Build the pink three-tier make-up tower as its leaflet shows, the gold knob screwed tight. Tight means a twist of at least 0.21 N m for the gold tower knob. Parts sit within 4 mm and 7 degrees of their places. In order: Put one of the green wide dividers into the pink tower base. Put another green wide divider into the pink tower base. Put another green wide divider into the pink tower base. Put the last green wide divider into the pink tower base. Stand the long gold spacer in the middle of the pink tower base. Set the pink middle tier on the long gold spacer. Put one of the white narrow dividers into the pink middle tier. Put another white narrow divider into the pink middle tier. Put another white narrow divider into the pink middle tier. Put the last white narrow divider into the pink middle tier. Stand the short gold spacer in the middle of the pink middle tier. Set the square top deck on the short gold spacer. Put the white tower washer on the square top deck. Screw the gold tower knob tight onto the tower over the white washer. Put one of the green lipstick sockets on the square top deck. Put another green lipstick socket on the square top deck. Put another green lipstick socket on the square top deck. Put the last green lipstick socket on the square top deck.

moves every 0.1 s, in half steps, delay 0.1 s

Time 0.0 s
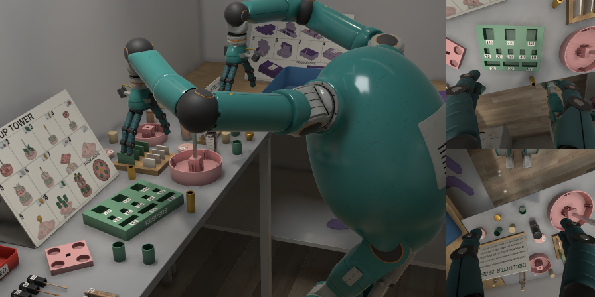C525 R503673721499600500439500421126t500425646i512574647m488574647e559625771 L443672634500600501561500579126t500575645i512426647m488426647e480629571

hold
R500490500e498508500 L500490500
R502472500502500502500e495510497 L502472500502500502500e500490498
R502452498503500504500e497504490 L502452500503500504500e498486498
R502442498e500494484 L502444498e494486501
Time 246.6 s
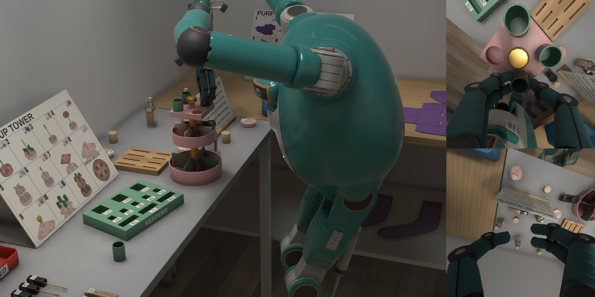C525 R476650776500600500497500400030t500476630i512523631m488523631e529608826 L479665693502600499468501595024t500521646i512480647m488480647e478608618

Lt500508500i500491500m500492500
hold
Li500496500
Lm500498500
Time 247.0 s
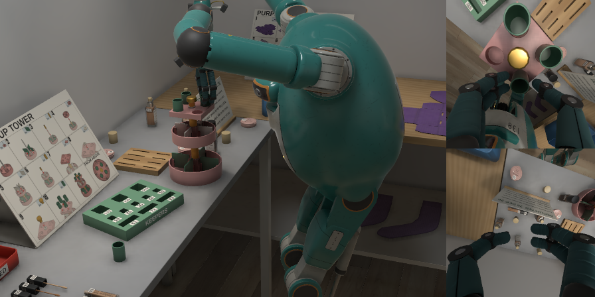C525 R476650776500600500497500400030t500476630i512523631m488523631e529608826 L479666693502600499468501595037t500528646i512473647m488474647e478608618

L500490500
L500470500
L497452494
L491442479500502500500
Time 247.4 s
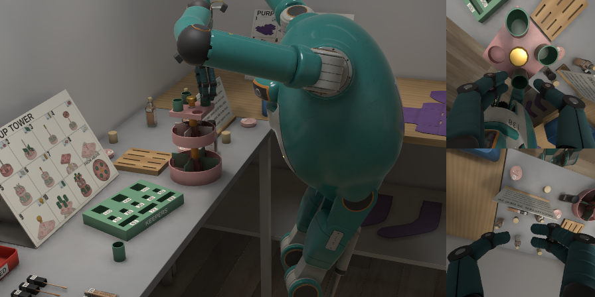C525 R476650776500600500497500400030t500476630i512523631m488523631e529608826 L479661692502600499468501595042t500530646i512471647m488471647e479606618

L479448457500506502500
L465468426503510504500
L453494404503514504500e529510413
L448514395501516504500e535520408
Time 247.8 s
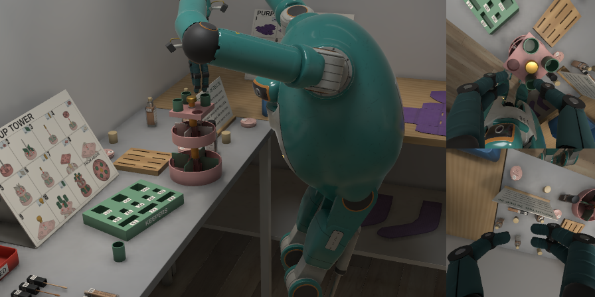C525 R476650776500600500497500400030t500476630i512523631m488523631e530608826 L473653681500600500474500596042t500530646i512471647m488471647e482603610

L447526393500516502500e538526413
L451530392500516502500
L453534390500516502500
L455534389498516502500
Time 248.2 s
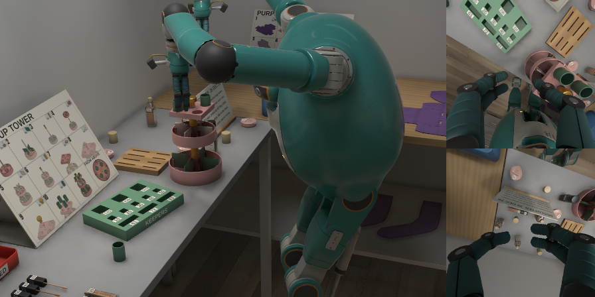C525 R476650776500600500497500400030t500476630i512523631m488523631e530607826 L462658658498600501485498599042t500530646i512471647m488471647e491608590

L453538392498518500500
L452542396498520500500
L450548398500520498500
L449554402500522498500
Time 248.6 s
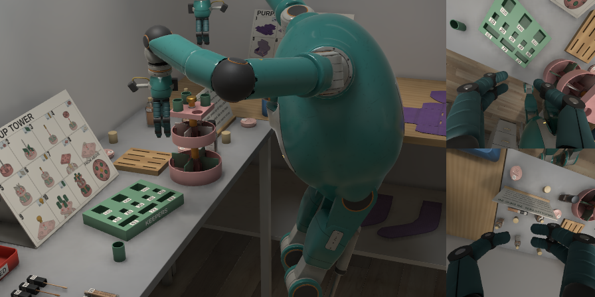C525 R476650776500600500497500400030t500476630i512523631m488523631e530607826 L452666635498600501499499600042t500530646i512471647m488471647e500615578

L445560405500522498500e515522482
L448564409500522498500
L450566410500520500500
L454570410498518500500
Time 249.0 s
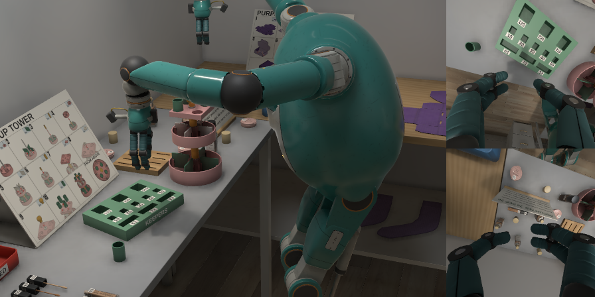C525 R476650776500600500497500400030t500476630i512523631m488523631e530607826 L441679615501600502514498599042t500530646i512471647m488471647e503620573

L458572409498514500500
L460574409498514500500
L462570411498512502500
L467566412498512502500
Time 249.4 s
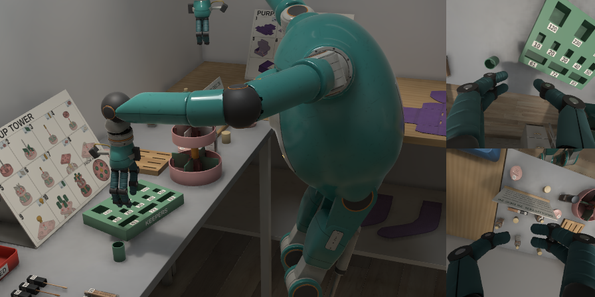C525 R476650776500600500497500400030t500476630i512523631m488523631e530607826 L433693598501600502524498597042t500530646i512471647m488471647e502628573

L474556421498510500500
L483538440
L492522459498502502500
L497510478
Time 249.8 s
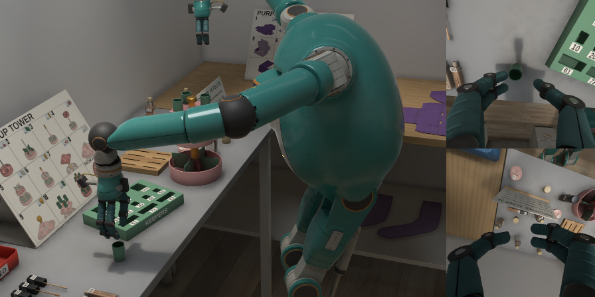C525 R476650776500600500497500400030t500476630i512523631m488523631e530607826 L426705580501600501530499595042t500530646i512471647m488471647e500635575

hold
hold
hold
L500500500
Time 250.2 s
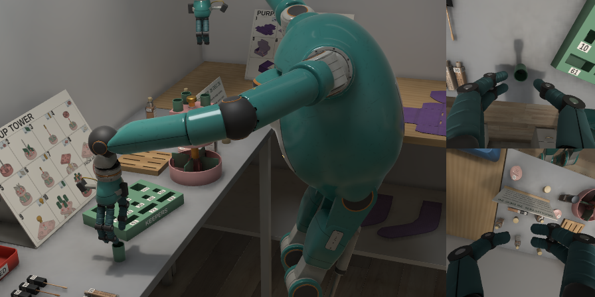C525 R476650776500600500497500400030t500476630i512523631m488523631e530607826 L426706578500600500530500595042t500530646i512471647m488471647e500636575

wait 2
L502516502
L503530504498502498500
L503536504
L500534500
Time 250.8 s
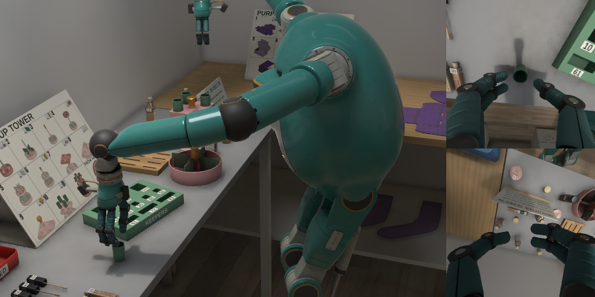C525 R476650776500600500497500400030t500476630i512523631m488523631e530607826 L427708578500600500530500595042t500530646i512471647m488471647e500637575

L502532498
L502526500
L500514502
hold
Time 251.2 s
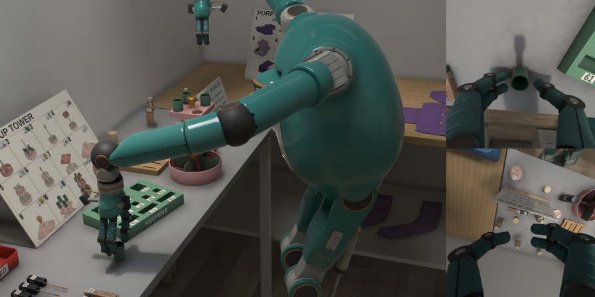C525 R476650776500600500497500400030t500476630i512523631m488523631e530607826 L427716579501600499531500595042t500530646i512471647m488471647e499640576

hold
hold
Lt500495500i500506500m500505500
hold
Lt500495500m500505500
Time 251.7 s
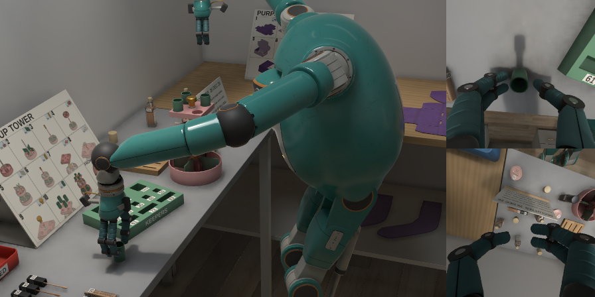C525 R476650776500600500497500400030t500476630i512523631m488523631e530607826 L427716579501600499531500595038t500528646i512473647m488473647e499640576

Lt500495500i500506500m500505500
Lt500495500i500506500m500505500
Lt500495500i500506500m500505500
Lt500495500i500506500m500505500
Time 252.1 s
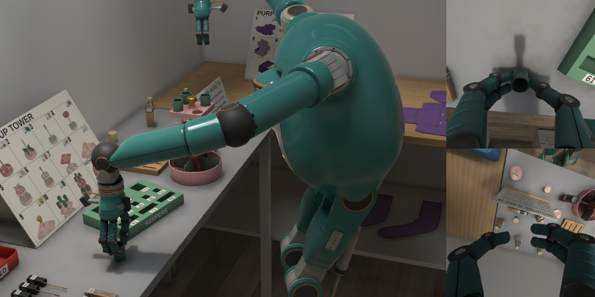C525 R476650776500600500497500400030t500476630i512523631m488523631e530607826 L427716579501600499531500595026t500522646i512480647m488479647e499640576

Lt500500499i500501500m500505500
Lt500499499i500502499m500501500
Lt500493498i500506498m500503499
Lt500488497i500509497m500505498
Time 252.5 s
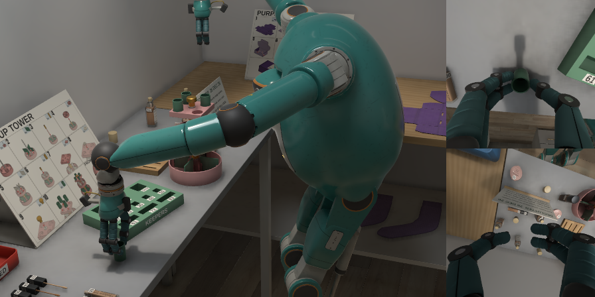C525 R476650776500600500497500400030t500476630i512523631m488523631e530607826 L427716579501600499531500595024t500523646i512481647m488482647e499640576

Lm500506498
L500486502
L501460504i500509497
L502428512m500507498
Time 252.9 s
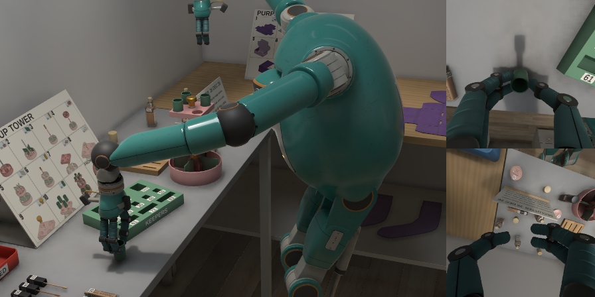C525 R476650776500600500497500400030t500476630i512523631m488523631e530607826 L427714579501600499531500595022t500520646i512481647m488482647e499640576

L508406525502502500500
L517396544502504500500
L525394559502508500500i500510497e518442487
L536406576502512500500t500489496m500507497
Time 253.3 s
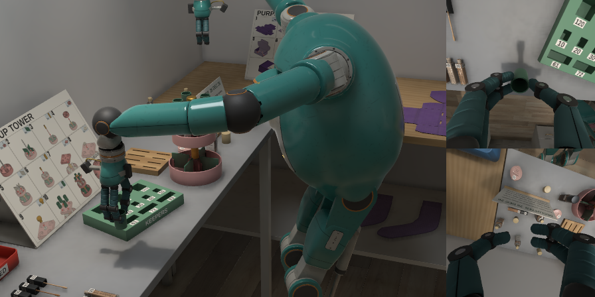C525 R476650776500600500497500400030t500476630i512523631m488523631e530607826 L429694586500600500533500594022t500520646i512481647m488482647e502631573

L544426592504516499500t500488496i500511497m500508497
L550444604504518499500t500487495i500512496m500509497
L551458610502522500500
L553462613500524500500
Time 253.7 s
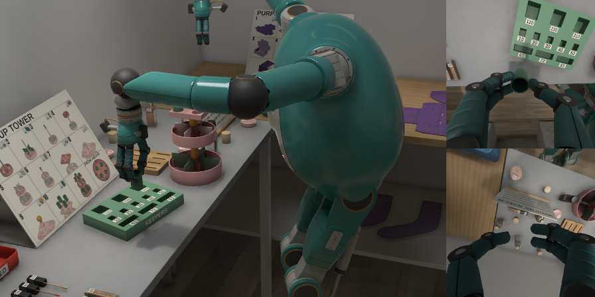C525 R476650776500600500497500400030t500476630i512523631m488523631e530607826 L439679606500600502544499590021t500520645i512481647m488482646e506622571

L553462613500526500500
L553458611500526502500
L553454611503524504500t500489496i500510496m500507497e476476526
L555454607505520505500t500491497i500509497m500506498e476474528
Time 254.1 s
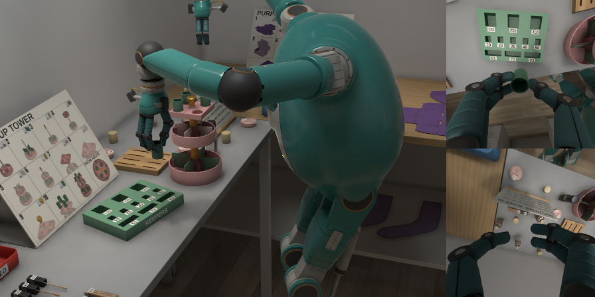C525 R476650776500600500497500400030t500476630i512523631m488523631e529607826 L451671630498600501561500580021t500520645i512481647m488482646e503619574

L556454605507518505500t500490497e473476532
L558456606505516503500t500491497e466478542
L557462611502516502500t500489497i500510497m500507498e456478555
L553472611500516498500t500489496e448478572
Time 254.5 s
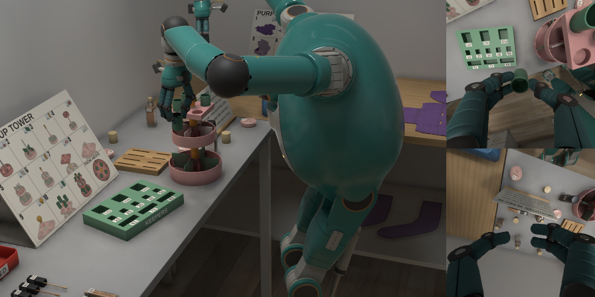C525 R476650776500600500497500400030t500476630i512523631m488523631e529607826 L463661653495600504570501571022t500520645i512481647m488482646e497613581

L551490612495516493500
L539498595493514491500
L525506571495508493500
L512508543497504496500
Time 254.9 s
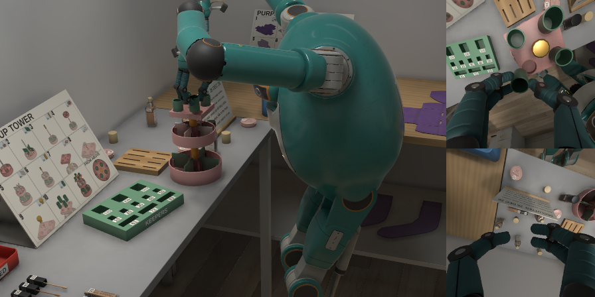C525 R476650776500600500497500400030t500476630i512523631m488523631e529607826 L472659673499600501577501563021t500520645i512481647m488482646e485610599

L505504519
L501502506
hold
hold
L500500500
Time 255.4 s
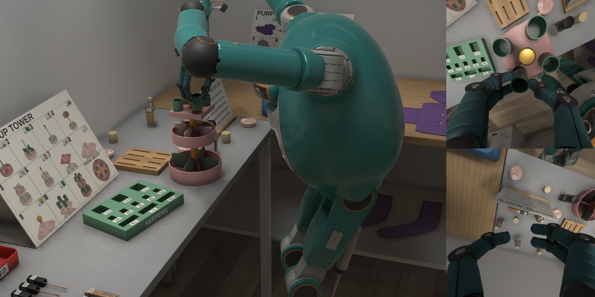C525 R476650776500600500497500400030t500476630i512523631m488523631e530607826 L474660679500600499578500562021t500520645i512481647m488482646e482610605

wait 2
L500502500
L500506500500500502500
L500510498501500504500
L498512498503500504500
L500512500
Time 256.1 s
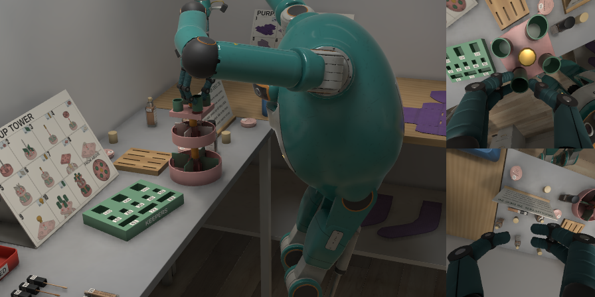C525 R476650776500600500497500400030t500476630i512523631m488523631e530607826 L474661679499600500578501562021t500520645i512481647m488482646e482611605

L500512500
L500510500
L500510500
L500512500
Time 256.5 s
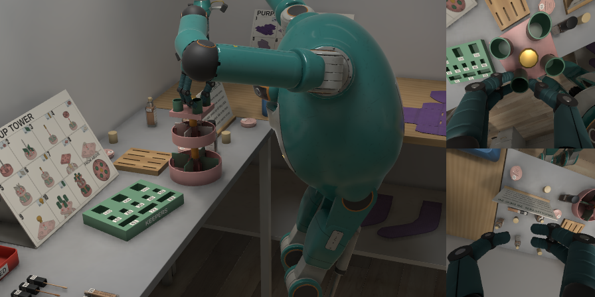C525 R476650776500600500497500400030t500476630i512523631m488523631e530607826 L474663678498600501578501562021t500520645i512481647m488482646e482612604

L500510500
L500506500
hold
hold
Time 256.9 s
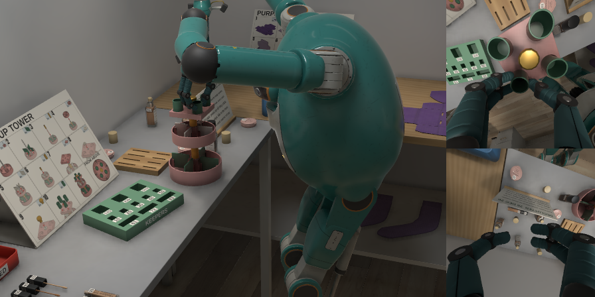C525 R476650776500600500497500400030t500476630i512523631m488523631e530607826 L474665678498600501578501562021t500520645i512481647m488482646e482613604

Lt500493498i500507498m500505499
Lt500498500i500502500m500501500
Lt500501500i500499500m500499500
Lt500502500i500497500m500497500
Lt500503500i500496500m500496500
Lt500505500i500494500m500494500
Lt500508500i500492500m500492500
Li500494499
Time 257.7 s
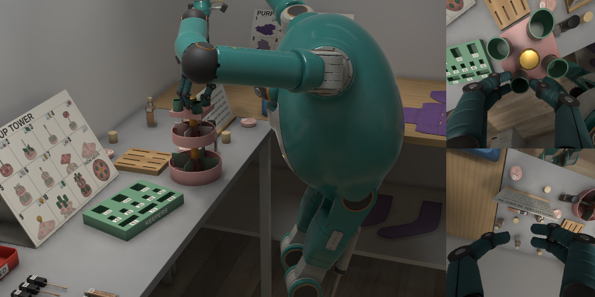C525 R476650776500600500497500400030t500476630i512523631m488523631e530607826 L474666678498600501578501562029t500524646i512477647m488478647e482613604

hold
hold
L500492500m500499500
L500472500
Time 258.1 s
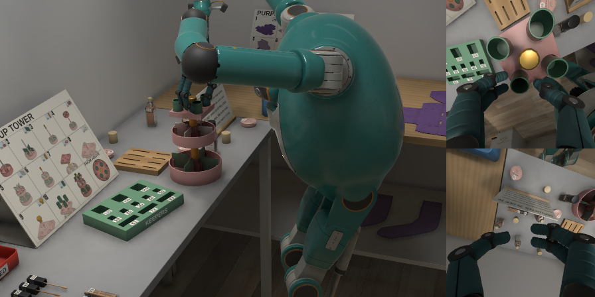C525 R476650776500600500497500400030t500476630i512523631m488523631e530607826 L474666678498600501578501562042t500530646i512471646m488472647e482613604

L504452497
L516446485500500498500
L533450467e526468468
L556460439500500498500e541470439
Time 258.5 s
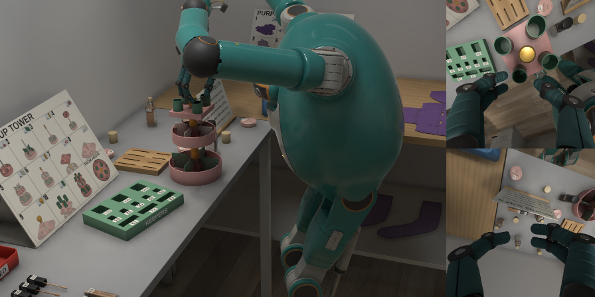C525 R476650776500600500497500400030t500476630i512523631m488523631e530607826 L475657677498600501578501562042t500531646i512471646m488471647e483609603

L571464421500500498500
L578464411
L580458411
L578458415
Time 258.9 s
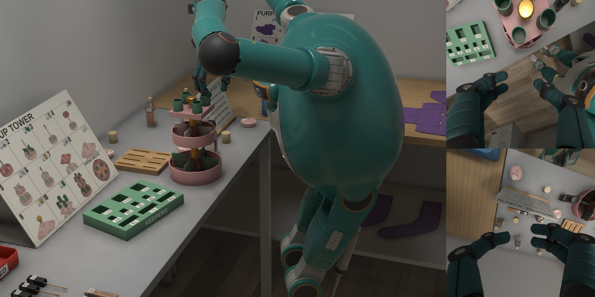C525 R476650776500600500497500400030t500476630i512523631m488523631e530607826 L489649662499600501578500562042t500531646i512471646m488471647e494603588

L569464423498500500500
L554474441
L535484462
L517492481
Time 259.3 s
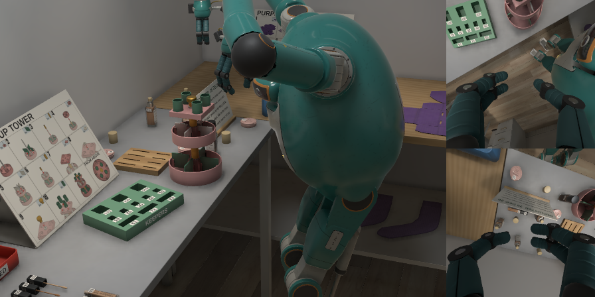C525 R476650776500600500497500400030t500476630i512523631m488523631e530607826 L503642647498600501578501562042t500531646i512471646m488471647e512600573

L505498493500500500500e515494494
hold
hold
hold
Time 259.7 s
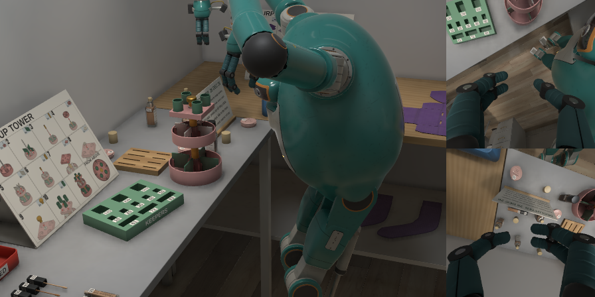C525 R476650776500600500497500400030t500476630i512523631m488523631e529608826 L506640644498600501578501562042t500531646i512471646m488471647e516600571

hold
hold
hold
hold
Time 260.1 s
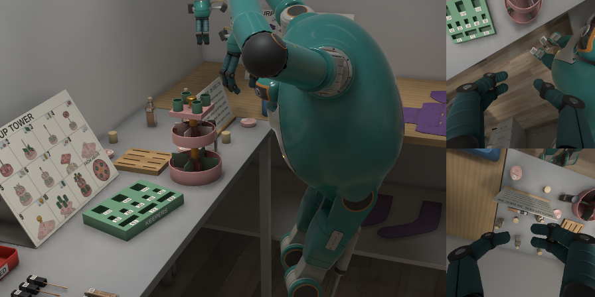C525 R476650776500600500497500400030t500476630i512523631m488523631e529607826 L506640644498600500578501562042t500531646i512471646m488471647e516600571

hold
hold
hold
hold
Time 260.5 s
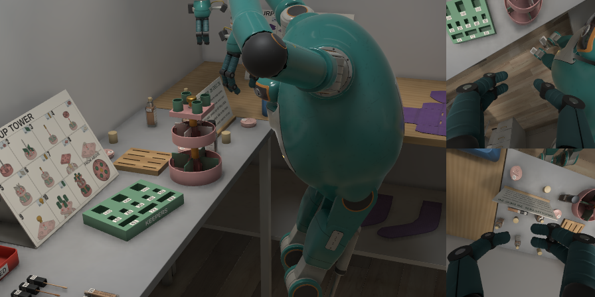C525 R476650776500600500497500400030t500476630i512523631m488523631e529607826 L506640643498600500578501562042t500531646i512471646m488471647e516600571

done
